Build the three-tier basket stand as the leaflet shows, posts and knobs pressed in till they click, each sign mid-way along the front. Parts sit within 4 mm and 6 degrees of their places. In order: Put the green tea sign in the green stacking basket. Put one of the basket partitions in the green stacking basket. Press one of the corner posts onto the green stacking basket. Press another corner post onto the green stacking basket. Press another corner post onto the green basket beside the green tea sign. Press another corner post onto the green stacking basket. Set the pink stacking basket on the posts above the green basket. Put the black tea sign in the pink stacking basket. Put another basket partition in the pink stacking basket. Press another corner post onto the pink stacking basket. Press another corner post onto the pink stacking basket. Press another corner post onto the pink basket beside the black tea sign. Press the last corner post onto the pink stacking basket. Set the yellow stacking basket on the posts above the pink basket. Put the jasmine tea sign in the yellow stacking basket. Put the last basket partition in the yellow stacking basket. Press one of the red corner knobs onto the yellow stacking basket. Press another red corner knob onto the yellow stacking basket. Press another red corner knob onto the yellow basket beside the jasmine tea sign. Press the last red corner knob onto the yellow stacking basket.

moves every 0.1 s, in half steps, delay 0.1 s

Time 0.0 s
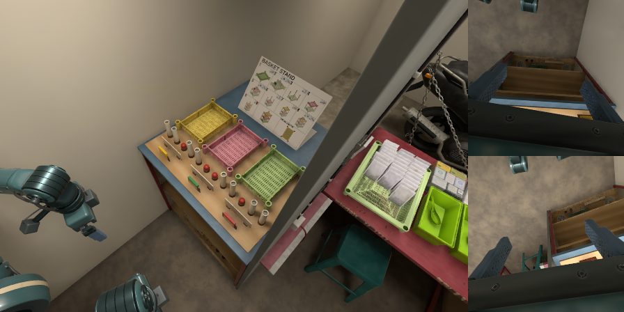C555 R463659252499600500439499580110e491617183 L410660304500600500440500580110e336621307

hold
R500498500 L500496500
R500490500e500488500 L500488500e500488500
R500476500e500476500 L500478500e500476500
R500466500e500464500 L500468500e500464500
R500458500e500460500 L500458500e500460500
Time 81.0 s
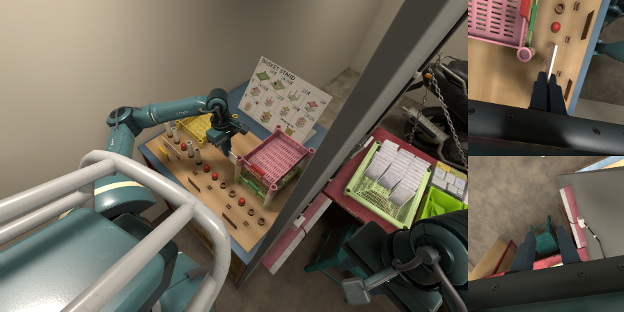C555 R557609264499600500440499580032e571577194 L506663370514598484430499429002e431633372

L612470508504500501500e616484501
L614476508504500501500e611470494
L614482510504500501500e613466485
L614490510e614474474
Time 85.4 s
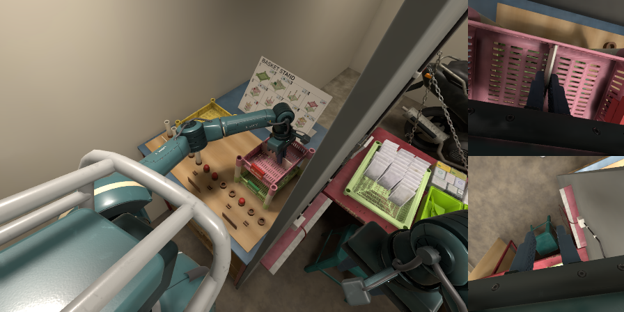C555 R558609264499600500440499580032e571577194 L553681375516597483429499429017e473635363

hold
hold
hold
hold
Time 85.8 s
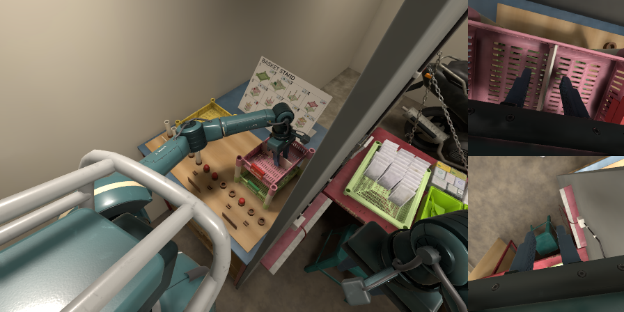C555 R558609264499600500440499580032e571577194 L553681375516597483429500429044e472635363

L500498500
L500478500
L498452501
L479434507
L452432515497500499500
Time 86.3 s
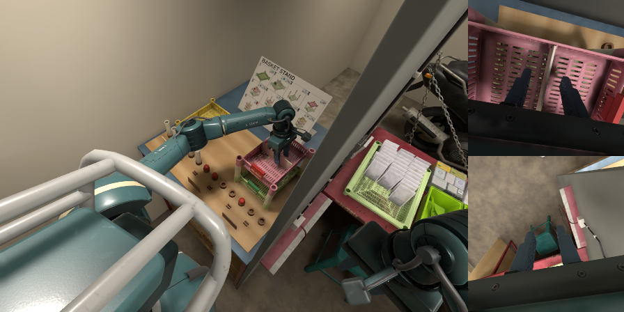C555 R558609264499600500440499580032e571577194 L553674375516597483429500429044e471632364

L424452524494500496500
L407474530494500494500
L397494533494500494500
L399502532494500494500
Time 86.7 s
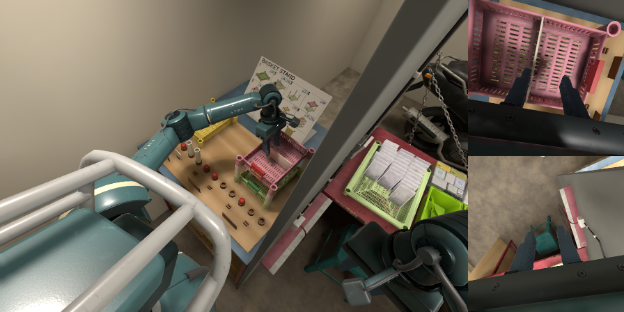C555 R557609264499600500440499580032e571577194 L537666380520596480430500429044e453632371

L399510532492500494500
L400512534492500494500
L398514535492500496500
L399516532492500496500
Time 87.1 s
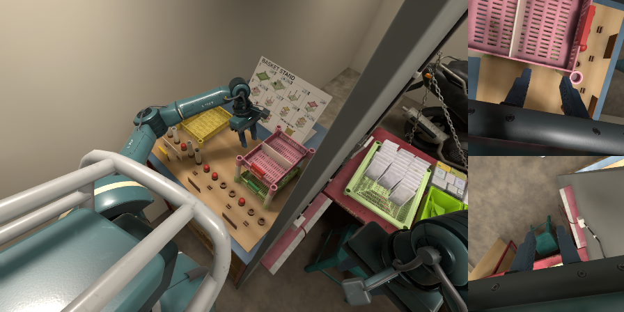C555 R558609264499600500440499580032e571577194 L515667386525594476430500429044e432633372

L401518532492500494500
L401520532494500494500
L402524534494500494500
L403528531494500494500
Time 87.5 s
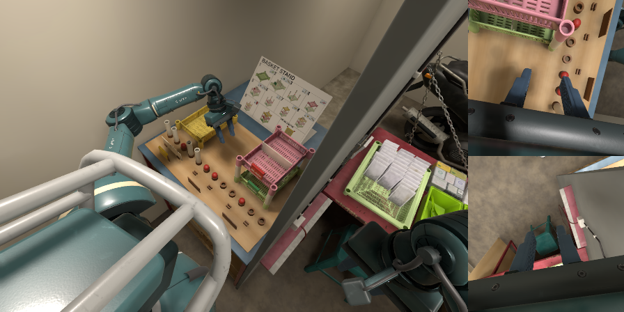C555 R557609264499600500440499580032e571577194 L494671393529591472430500429044e413630369

L405532531492500494500
L405538531494500496500
L409546531494500496500
L415556529494500496500
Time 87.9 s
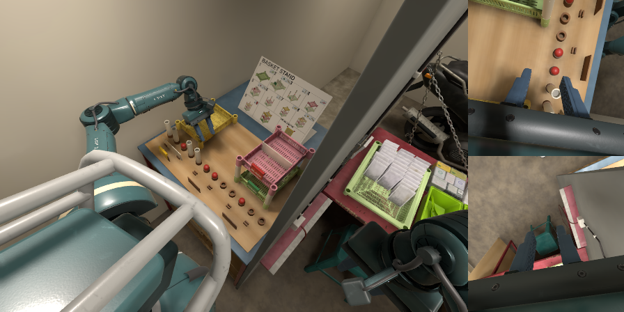C555 R558609264499600500440499580032e571577194 L474678399533589468430500429044e401625364

L428570525494500496500
L443584520495500497500
L466594511497500499500
L487598504
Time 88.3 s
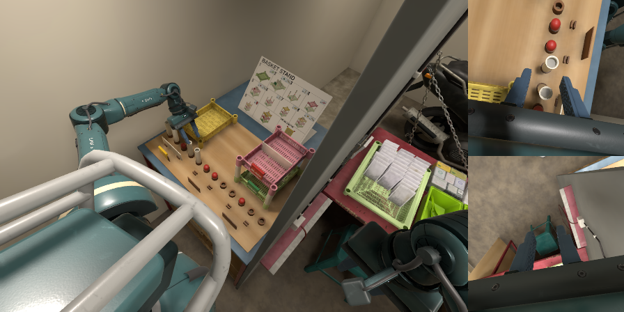C555 R557609264499600500440499580032e571577194 L460693403536586464430500429044e400627364

L498586501
L500568500
L500540500
hold
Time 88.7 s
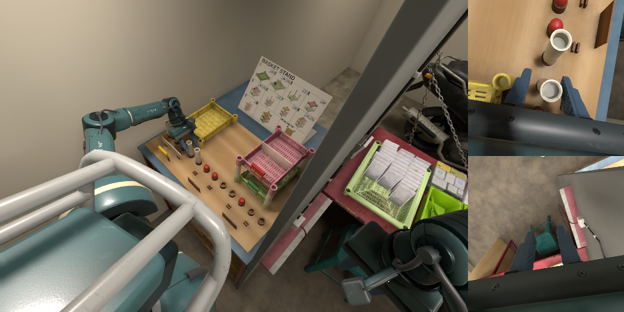C555 R558609264499600500440499580032e571577194 L459709404535586464430500429044e404633364

L500502500
hold
L500500500500500500460
L499500498500500500460
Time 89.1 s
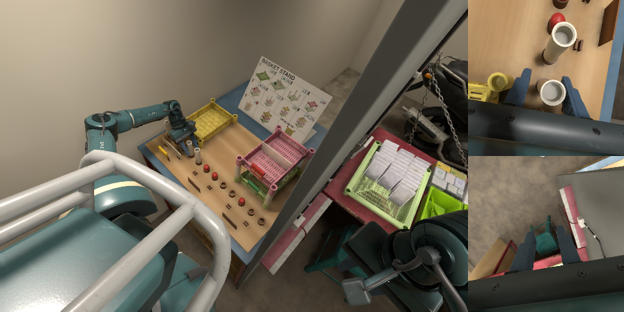C555 R558609264499600500440499580032e571577194 L459710403535587465430500429042e404633364

L497500497500500500460
L497498497500500500467
hold
hold
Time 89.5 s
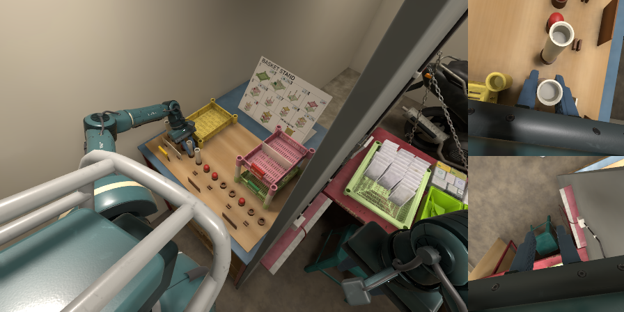C555 R557609264499600500440499580032e571577194 L459710403535587465430500429023e403633364

hold
L499478503
L496452506
L494424514500496500500
L496408520500492500500
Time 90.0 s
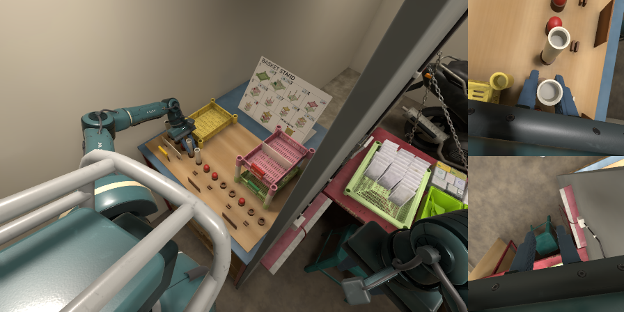C555 R558609264499600500440499580032e571577194 L458704404535587465430500429023e401629364

L516402518500486500500
L541406510500482500500
L565416498500476500500
L579426490500472500500
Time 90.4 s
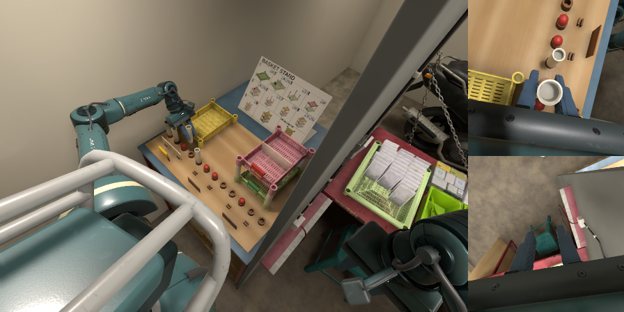C555 R557609264499600500440499580032e571577194 L464684407539587469438500421023e399624363

L589436484499472498500
L594444480499472498500
L596452478500470500500
L599456475500470500500
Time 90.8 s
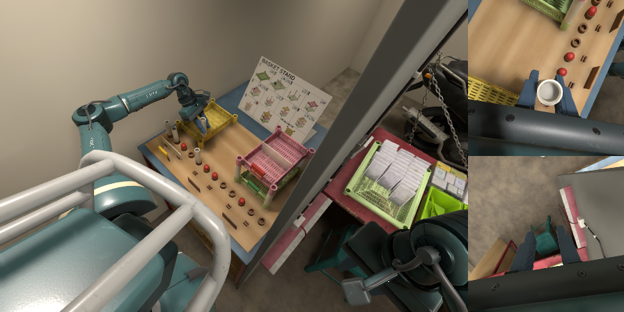C555 R557609264499600500440499580032e571577194 L482672404545587478456500410023e403626365

L601460474499470498500
L601464474499470498500
L600468472500470500500e561514518
L600470472500472500500e567508518
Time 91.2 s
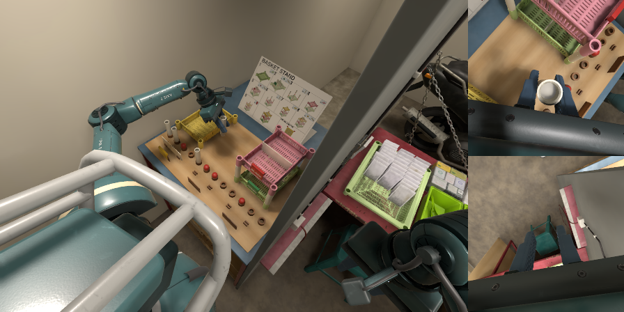C555 R557609264499600500440499580032e571577194 L503664399549587488476500403023e414630369

L600470472499472498500e574510516
L600472472497470499500
L602474471500470500500
L602476471500470500500
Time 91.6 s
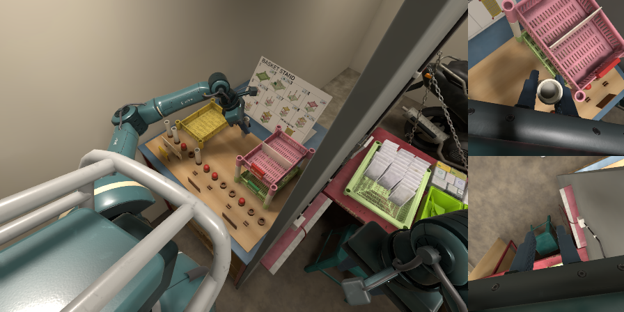C555 R557609264499600500440499580032e571577194 L524658393550587498496499400023e431632372

L603478473500472500500
L603482475500472500500
L603486475500472500500
L603490475499472498500
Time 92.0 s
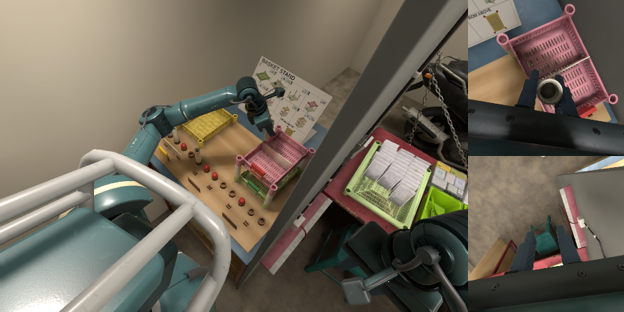C555 R557609264499600500440499580032e571577194 L546654388549587508516500401023e452631371

L605496479501472497500
L605504481502474499500
L603516486500476500500
L594530493500480500500
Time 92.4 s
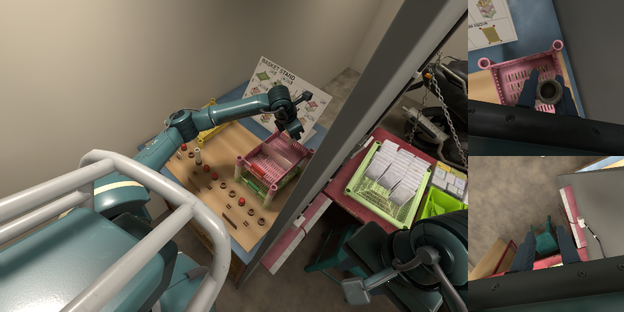C555 R557609264499600500440499580032e571577194 L568653384547587517535500406023e474628364

L571540500499486498500
L548542506
L523532507
L508516504500498500500
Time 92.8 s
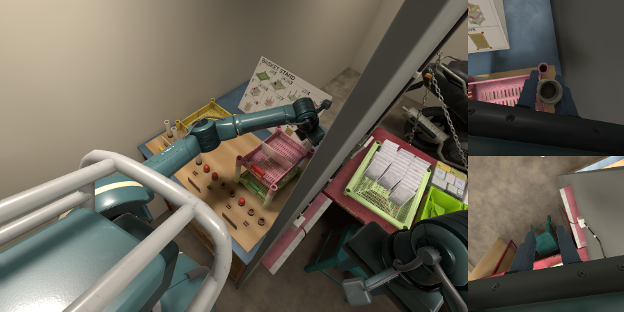C555 R558609264499600500440499580032e571577194 L581661384545587521542500409023e485628357

hold
L498500501500500500500
hold
L501502502
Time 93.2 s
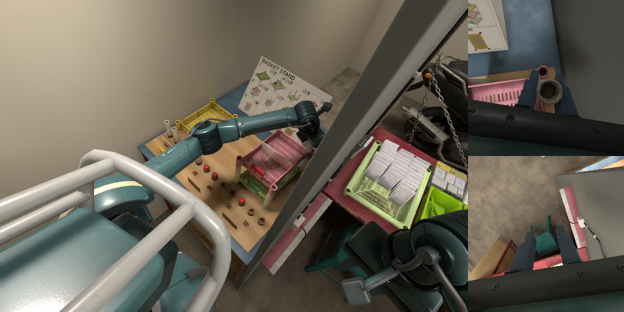C555 R558609264499600500440499580032e571577194 L581662384545587521543500410023e485628357

L515500508
L532498515
L533500517
L521508512
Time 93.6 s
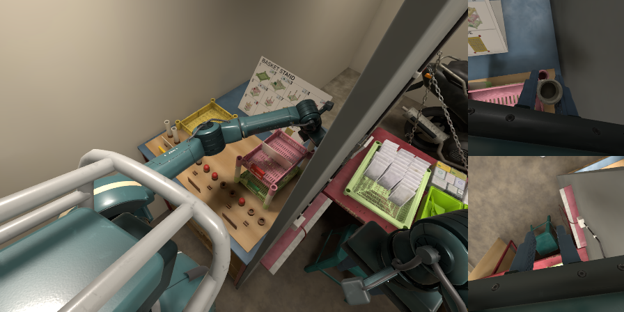C555 R557609264499600500440499580032e571577194 L585662386545587521543499410023e491625352

L509514508
L503520501
L502528499
L500530500
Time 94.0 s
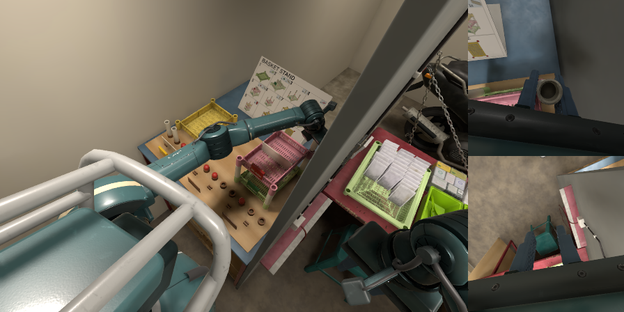C555 R557609264499600500440499580032e571577194 L587665388545586521543500410023e492626350

L500530500
L500524500
L500522500
hold
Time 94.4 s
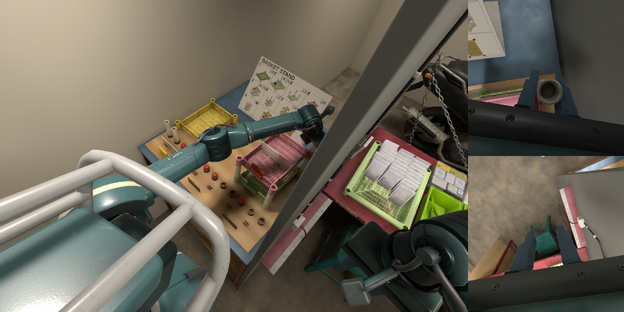C555 R557609264499600500440499580032e571577194 L587668388546586522543500410023e492628350

L498514501
L498502501
L498498501
hold
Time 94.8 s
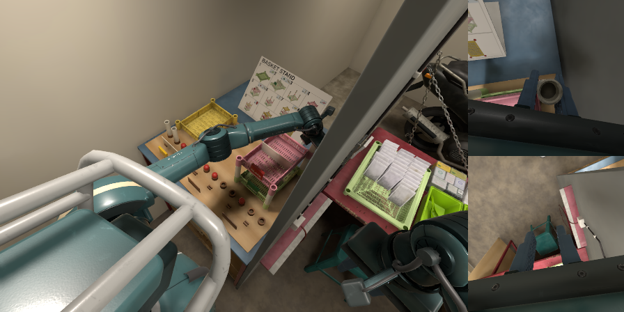C555 R558609264499600500440499580032e571577194 L587668388545586522543501410023e492628350

hold
hold
L500500500498500501521
hold
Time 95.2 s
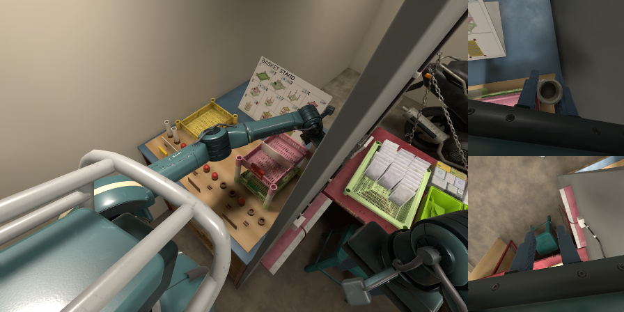C555 R558609264499600500440499580032e571577194 L587668388546586522543500410023e492628350

hold
hold
L499498498
L492478496
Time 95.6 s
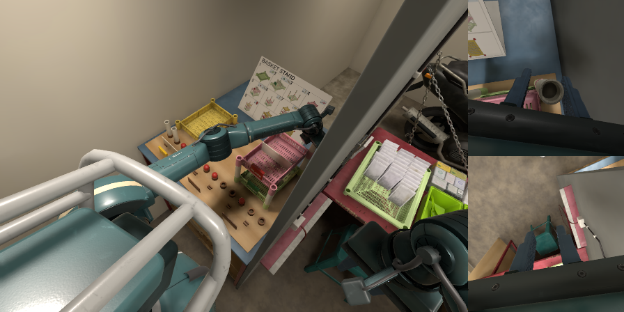C555 R557609264499600500440499580032e571577194 L587668388545586521543500410044e492627350

L483452493
L470428491
L458420486
L432436490501498502500
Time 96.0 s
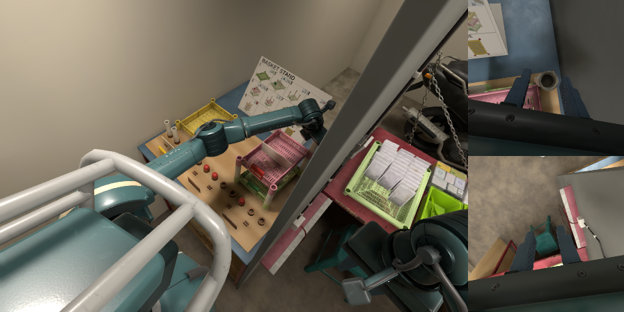C555 R558609264499600500440499580032e571577194 L583658386546586521543500410044e486624356

L406462494499494503500
L391492501499492503500
L388506504499492503500
L388518504497492503500
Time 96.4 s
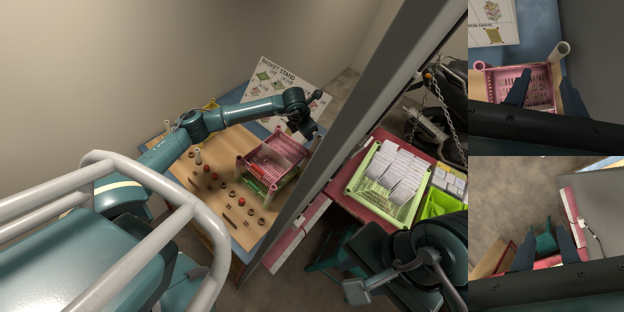C555 R557609264499600500440499580032e571577194 L564651385544587523547500412044e467627367

L389522506497490503500
L389526508497490503500
L391528508497490505500
L391530508497492503500
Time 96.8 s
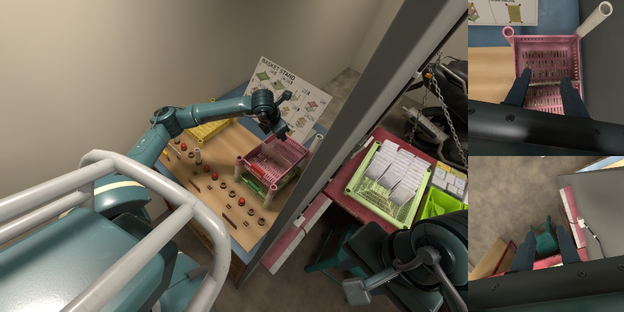C555 R558609264499600500440499580032e571577194 L541655386541588525552500415044e445631372

L392532509499492503500
L392534509499490503500
L394534509497490503500
L394536511497490503500
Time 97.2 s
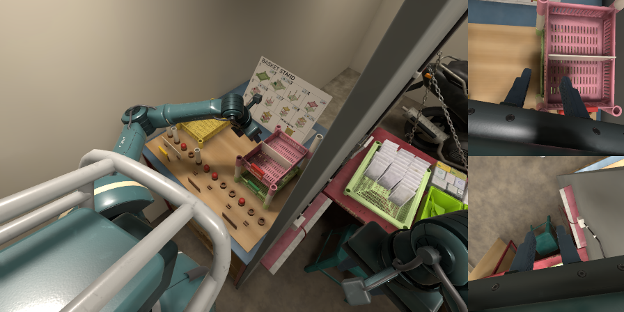C555 R557609264499600500440499580032e571577194 L519661387538588527558500419044e423630371

L396538510497490503500
L397540512499492503500
L399542511499492503500
L401546513497492503500
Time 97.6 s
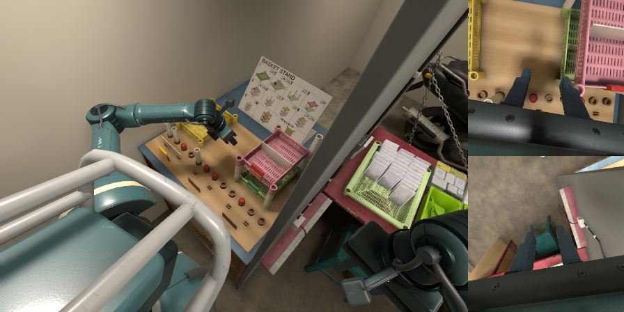C555 R558609264499600500440499580032e571577194 L497669389535589529563500423044e401623365

L404550514497490503500
L407558517497490503500
L414564519499492503500
L430576524499492503500
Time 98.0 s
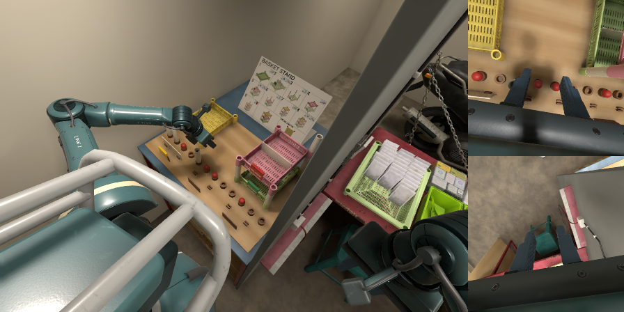C555 R557609264499600500440499580032e571577194 L477680392532590529568500427044e389612356

L450586529498492501500
L476596522
L494598514
L502586506
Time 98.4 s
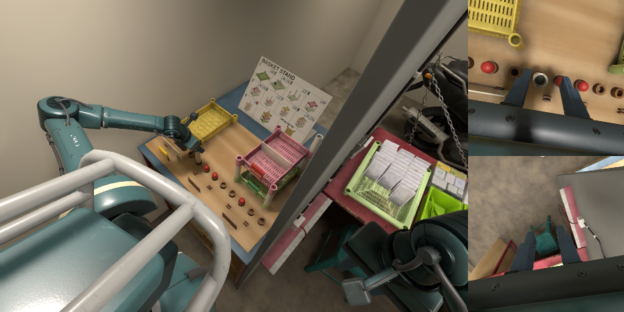C555 R557609264499600500440499580032e571577194 L468698397530591530571499430044e390614358

L503566501
L500540500
hold
L500502500
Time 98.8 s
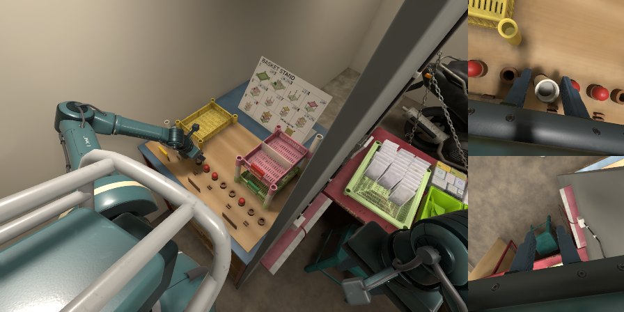C555 R558609264499600500440499580032e571577194 L468710397530591530571500430044e393619360

hold
L500500500500500500460
L500500500500500500460
L501500502500500500460
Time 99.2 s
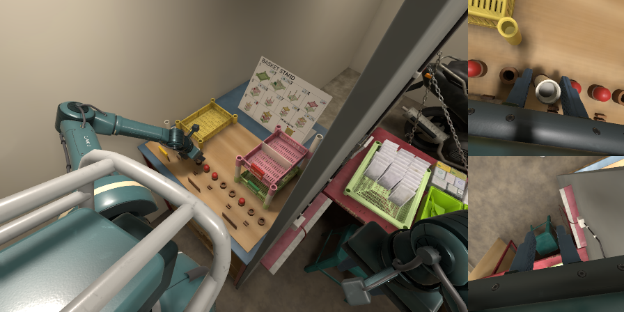C555 R558609264499600500440499580032e571577194 L468710397530591530571500430032e393619360

hold
hold
hold
L501498497
L501476497
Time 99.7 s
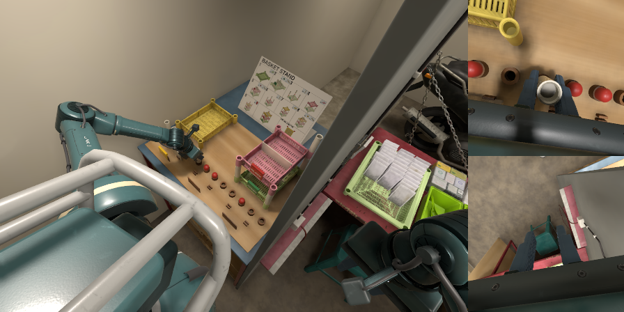C555 R557609264499600500440499580032e571577194 L468710398530591530571500430023e393619360

L505446496
L526426496
L552418500
L576422507501500502500
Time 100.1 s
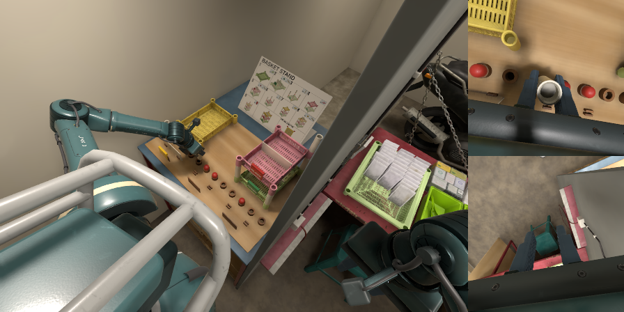C555 R557609264499600500440499580032e571577194 L474697397530590530571500430023e392616359

L588428512
L593432514
L593434514
L593438514e582538533
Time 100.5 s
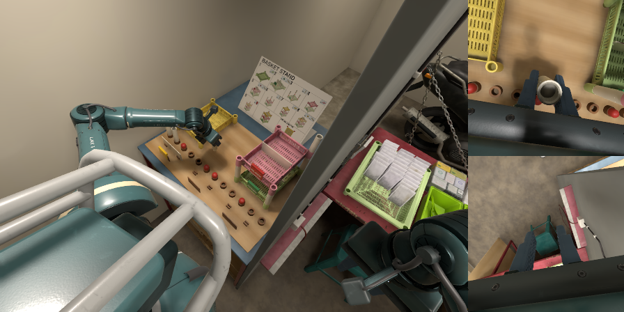C555 R557609264499600500440499580032e571577194 L492682400530591530571500430023e404626365

L596440518e594532531
L598440517e599520527
L598442517e605518521
L598444517502500499500e610508515
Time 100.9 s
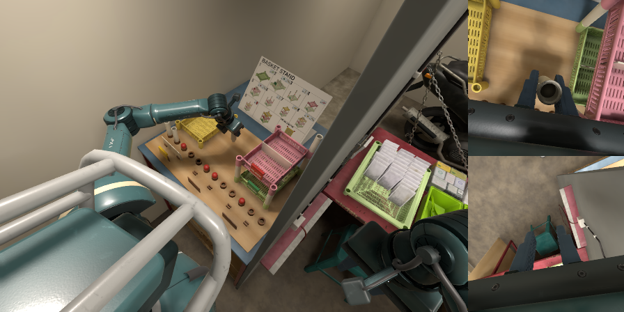C555 R557609264499600500440499580032e571577194 L512670404529591530571500430023e424631371

L600448518e612500508
L603450520
L603456521
L602466524
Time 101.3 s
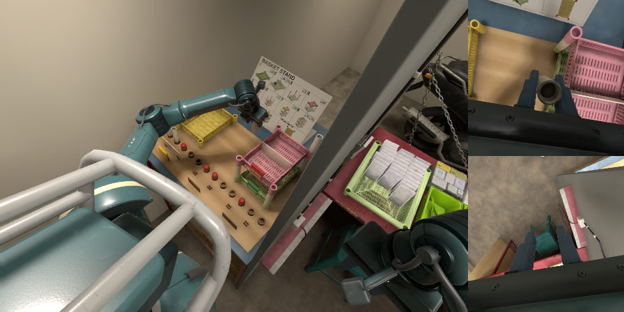C555 R557609264499600500440499580032e571577194 L534660408529591529571500430023e448630372

L601480526
L581504524
L555524522
L526526517
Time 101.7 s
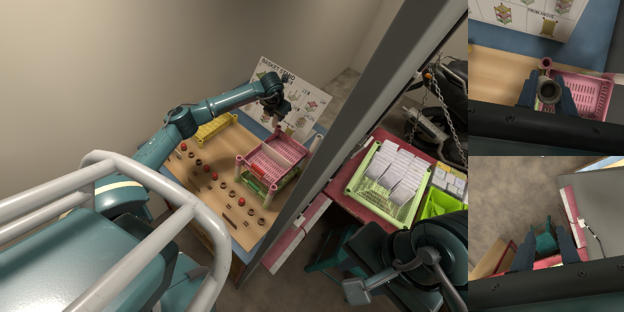C555 R558609264499600500440499580032e571577194 L550660413529591530571500430023e467626367

hold
hold
hold
L512506513
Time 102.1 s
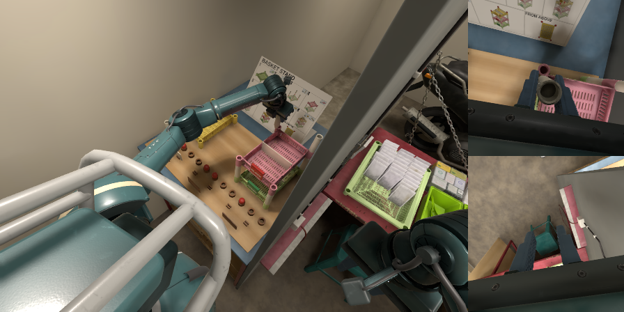C555 R557609264499600500440499580032e571577194 L551661414530591530571500430023e468627367

L522510524
L522512522
L512512513
L504516505
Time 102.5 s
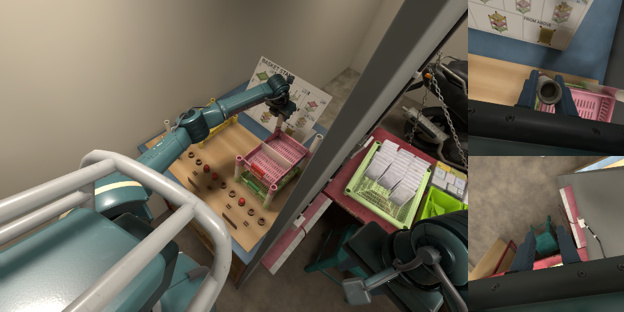C555 R558609264499600500440499580032e571577194 L555664418529591530571500430023e475625364

L501522502
L500528500
L500532500
L500528500
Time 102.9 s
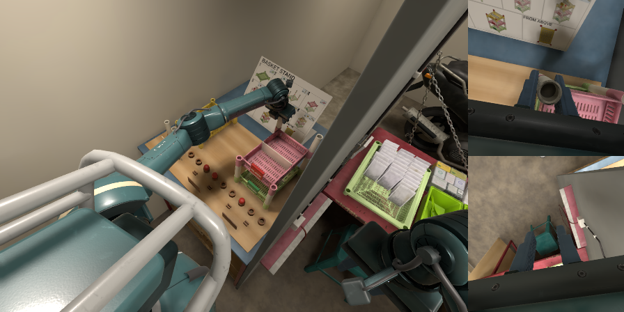C555 R557609264499600500440499580032e571577194 L555668418530590530571500430023e474627363

L500530500
L501532502
L501530502
L501520502
